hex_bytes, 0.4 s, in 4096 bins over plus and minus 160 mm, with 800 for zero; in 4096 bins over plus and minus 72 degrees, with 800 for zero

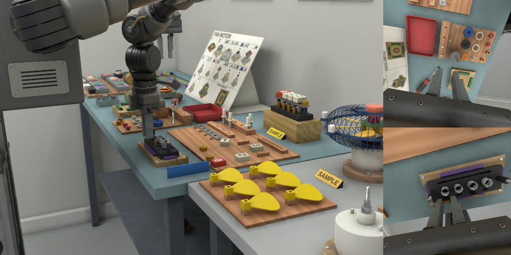R -134 371 1219, 0 100 0, 37 0 -93, 17. L -95 200 1569, 0 100 0, -95 0 -30, 21. Base. Camera 1274, -1 28 96, 100 3 0

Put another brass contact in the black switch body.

8719795DD800800800D8A800800800800800800CFD800800800
